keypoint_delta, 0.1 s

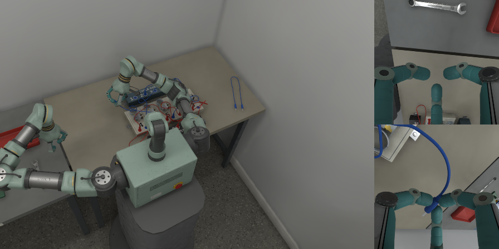R -221 1377 1069, -30 89 -33, -66 -45 -60, 11, tips 0 -15 132, 11 6 131, -11 7 131. L -459 1353 788, 0 100 0, -91 0 41, 24, tips 0 20 133, 17 -10 132, -17 -10 133. Base. Camera 1540, 9 81 57, 99 -11 0

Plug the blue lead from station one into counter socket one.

R528508543475476462482484491t500506496i499495498m501495498 L500500500496500502504500498t500500500i500500501m500500500 B500500500
